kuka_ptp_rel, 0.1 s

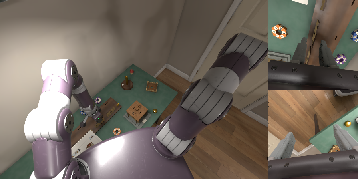R joints 63 24 34 98 0 23 -63, 226 -507 1050, 0 0 -100, 0 100 0, 94. L joints -15 57 13 113 -4 -3 -37, 366 102 927, 0 0 -100, 84 54 0, 32. Torso joints 889. Base. Camera 8 -26 1751, 51 -18 -84, -34 -94 0

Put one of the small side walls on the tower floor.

R: PTP_REL {A1 -0.03, A2 -0.03, A3 0.01, A4 0.03, A5 -0.02, A6 -0.01, A7 0.05}
L: PTP_REL {A1 0.57, A2 1.07, A3 0.31, A4 -1.13, A5 -5.45, A6 -0.21, A7 3.91}
